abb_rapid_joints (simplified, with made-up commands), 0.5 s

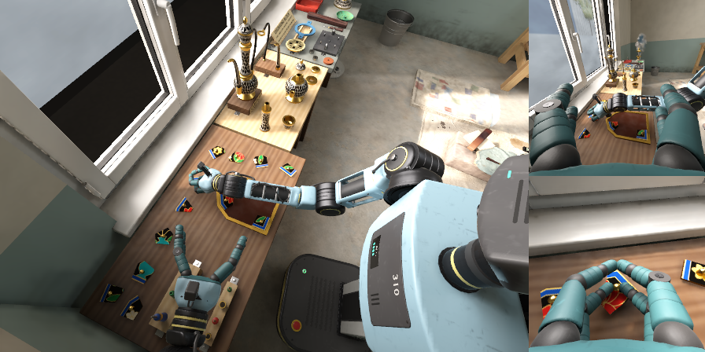R joints 20 1 -9 79 -25 -50 125, 668 -250 48, 79 -26 -56, -31 -95 0, 0, tips 19 -6 130, 19 7 130, -19 12 131, -19 -13 131. L joints 26 12 -7 109 -88 78 -140, 475 21 339, 10 -99 -7, -99 -9 -8, 112, tips 19 66 131, 19 -66 131, -19 -66 131, -19 66 131. Torso joints 613. Base. Camera 362 142 869, 7 -49 -87, -97 -23 6
T_ROB_R: MoveAbsJ [20.2,0.8,-8.6,79.2,-25.0,-50.0,124.9], v10, fine, tool0;
T_ROB_R: g_MoveTo 0.0;
T_ROB_R: Set_thumb [18.6,-6.2,130.3];
T_ROB_R: Set_index [18.6,7.1,130.3];
T_ROB_R: Set_middle [-18.6,11.7,131.1];
T_ROB_R: Set_ring [-18.6,-12.7,131.2];
T_ROB_L: MoveAbsJ [25.8,12.1,-6.9,109.0,-87.7,78.3,-140.0], v10, fine, tool0;
T_ROB_L: g_MoveTo 111.7;
T_ROB_L: Set_thumb [18.6,66.1,131.0];
T_ROB_L: Set_index [18.6,-66.2,131.0];
T_ROB_L: Set_middle [-18.6,-66.2,131.0];
T_ROB_L: Set_ring [-18.6,66.2,131.0];
Set_torso [612.8];
Set_base [0.0,0.0,0.0];

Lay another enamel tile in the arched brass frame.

T_ROB_R: MoveAbsJ [20.5,0.7,-8.4,80.8,-24.4,-51.7,123.8], v30, fine, tool0;
T_ROB_R: Set_thumb [18.6,-4.5,129.2];
T_ROB_R: Set_index [18.6,3.2,128.8];
T_ROB_R: Set_middle [-18.6,5.6,128.3];
T_ROB_R: Set_ring [-18.6,-7.9,129.6];
